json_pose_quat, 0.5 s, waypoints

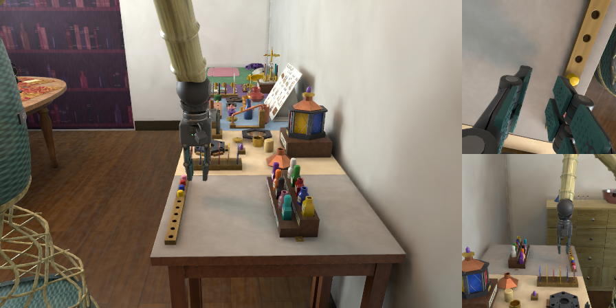R 611 -82 84, 0 0 -100, -94 33 0, 29. Camera 430 -911 494, 29 87 -39, 95 -32 0
{"arm": {"position": [0.611, -0.082, 0.084], "rotation": [0.001, -0.580, 0.815, 0.000], "gripper": 0.029}}

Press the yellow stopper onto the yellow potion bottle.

{"arm": {"position": [0.560, -0.078, 0.064], "rotation": [-0.002, -0.591, 0.806, 0.004]}}
